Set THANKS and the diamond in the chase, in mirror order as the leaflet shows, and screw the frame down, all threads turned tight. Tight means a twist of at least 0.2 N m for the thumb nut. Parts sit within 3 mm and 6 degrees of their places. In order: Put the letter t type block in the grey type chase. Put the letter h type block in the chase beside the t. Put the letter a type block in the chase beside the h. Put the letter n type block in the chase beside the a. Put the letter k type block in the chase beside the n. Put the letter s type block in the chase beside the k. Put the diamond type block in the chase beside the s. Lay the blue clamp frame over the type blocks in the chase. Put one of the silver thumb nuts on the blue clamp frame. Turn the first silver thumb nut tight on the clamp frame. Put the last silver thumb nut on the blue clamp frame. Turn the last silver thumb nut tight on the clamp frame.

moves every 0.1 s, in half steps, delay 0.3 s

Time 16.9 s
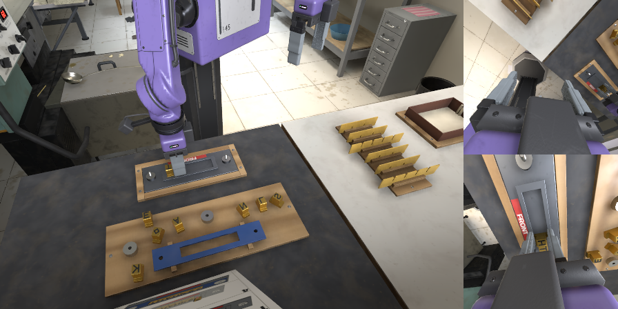C545 R465624359500600500529500404027e465495399 L543575405500600500432500427094e575512483

R508454460500492500500
R514462419500484500500
R520474383500478500500
R523490357500474500500e504544425
R525502352500472500500e505558415
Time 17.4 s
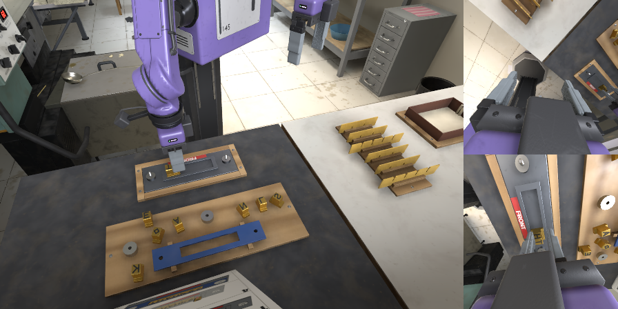C545 R466616354500600500533500406027e465493403 L543575406500600500432500427094e575512483

R521510368500476500500e505560420
R517516396500480500503
R511518433
R508518463497492499500
R504512484
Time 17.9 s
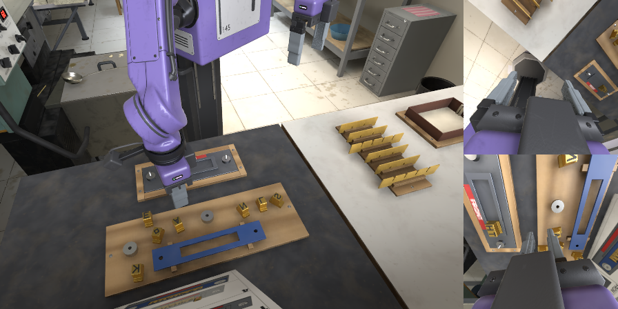C545 R470616327500600501549501413030e465504387 L543575405500600500432500427094e575513483

hold
R500502500
hold
hold
hold
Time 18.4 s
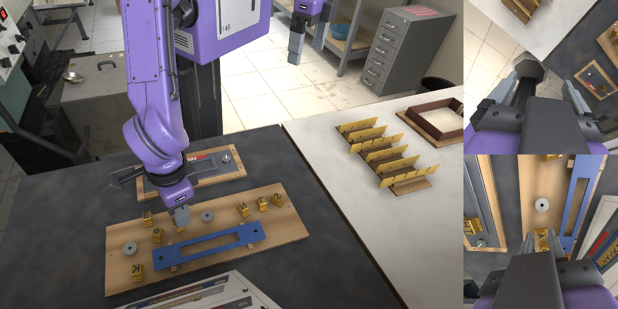C545 R471618322500600500552500414030e465507384 L543575405500600500432500427094e575513483

R501514502
R501528502
R501536502
R500530500
R498520501
R498510501500502500482
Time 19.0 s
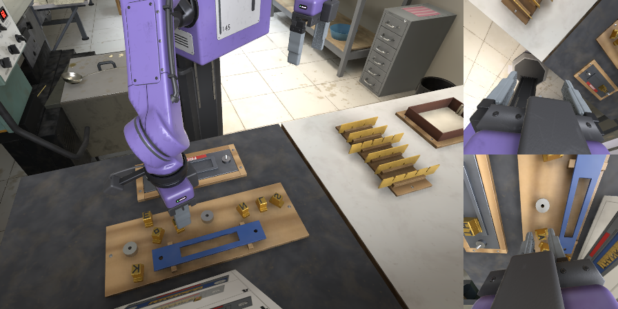C545 R471621322500600500552500414030e466509382 L543575405500600500432500427094e575513483

hold
hold
R503500501
R502498499500500500492
R502490499
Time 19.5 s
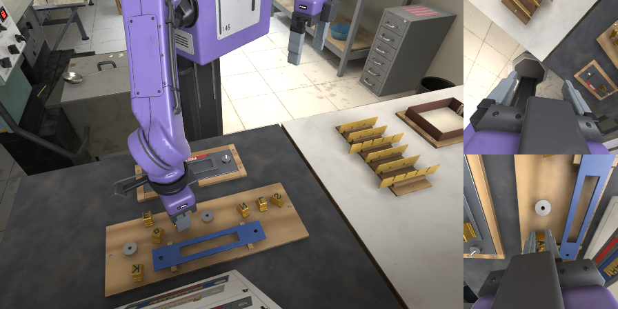C545 R471624322500600500551500414018e466510381 L543575405500600500432500427094e575513483

R500478500
R500460500
R500448504
R500448519500502500500
R499456538500506500500
R497470572502512499500
